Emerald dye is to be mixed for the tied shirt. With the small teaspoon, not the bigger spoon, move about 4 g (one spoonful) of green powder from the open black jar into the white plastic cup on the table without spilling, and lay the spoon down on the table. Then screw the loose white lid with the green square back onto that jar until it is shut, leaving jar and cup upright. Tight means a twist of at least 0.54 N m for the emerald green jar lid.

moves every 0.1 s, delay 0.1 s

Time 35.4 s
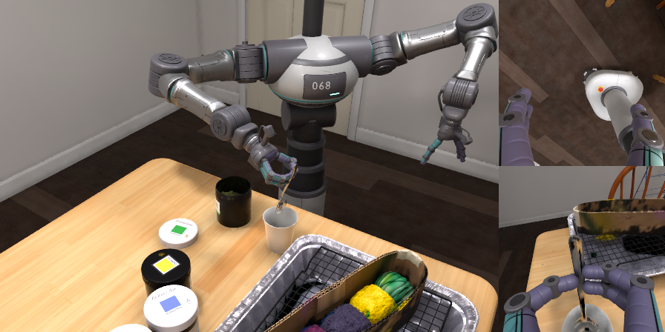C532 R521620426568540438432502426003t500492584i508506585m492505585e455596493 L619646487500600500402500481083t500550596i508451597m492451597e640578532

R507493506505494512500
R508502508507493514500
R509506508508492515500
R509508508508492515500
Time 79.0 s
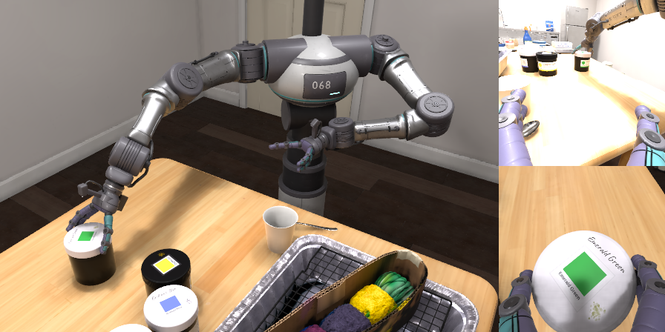C532 R425645412457571444421501562083t500450596i508548596m492548596e462600487 L522638474417508445445500584083t500553594i508447595m492447594e612623499

Rt500495497i500506498m500506498
Rt500495496i500504498m500505497
Rt500497498m500502498
Rt500500499m500500499
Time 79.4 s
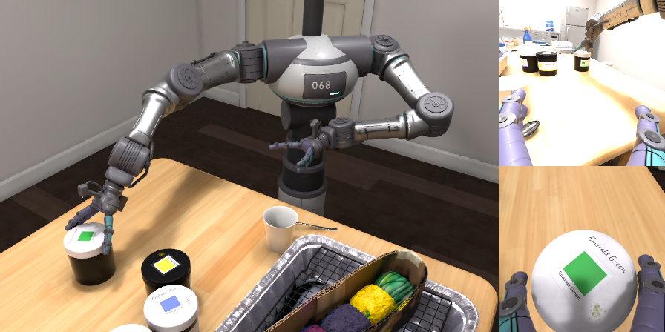C532 R425646412457571444421501562083t500445593i508553595m492554594e462600487 L522638474417508445445500584083t500553594i508447595m492447594e612623499

Rt500501501m500499500
hold
R500499501
R504492505t500501500
R509484512
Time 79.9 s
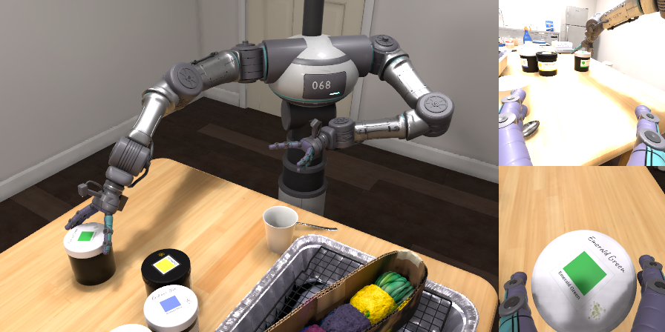C532 R425645413457571444421501562083t500445594i508554594m492554594e462600487 L522638474417508445445500584083t500553594i508447595m492447594e612623499

R513479519
R515477522
R516475525
R517473527
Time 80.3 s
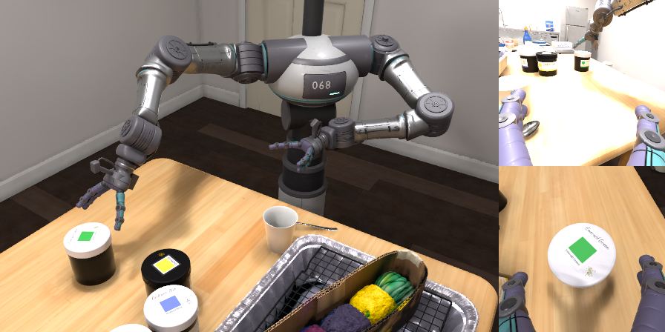C532 R431636421457571444421501562083t500446593i508554594m492554594e455587495 L522638474417508445445500584083t500553594i508447595m492447594e612623499

R516475524
R513480519
R508488512
hold
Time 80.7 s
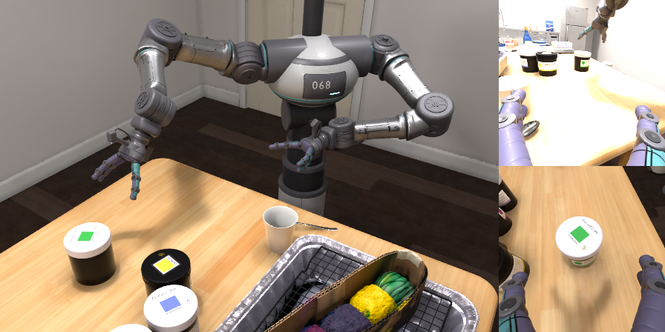C532 R437627430457571444421501562083t500446593i508554594m492554594e449581507 L522638474417508445445500584083t500553594i508447595m492447594e612623499

hold
hold
hold
hold
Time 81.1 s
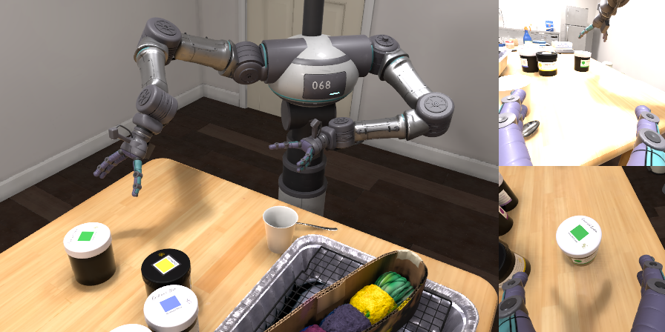C532 R437626430457571444421501562083t500446593i508554594m492554594e449581508 L522638474417508445445500584083t500553594i508447595m492447594e612623499

hold
hold
hold
hold
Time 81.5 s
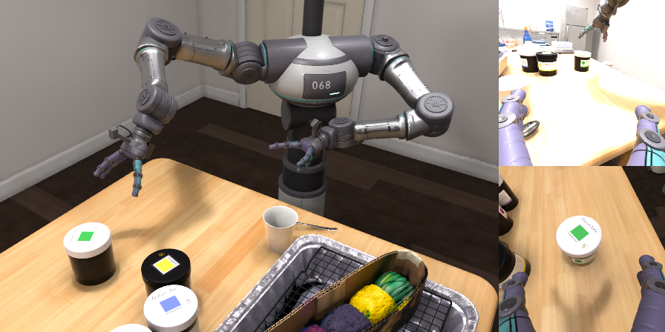C532 R437626430457571444421501562083t500446593i508554594m492554594e449581508 L522638474417508445445500584083t500553594i508447595m492447594e612623499

done
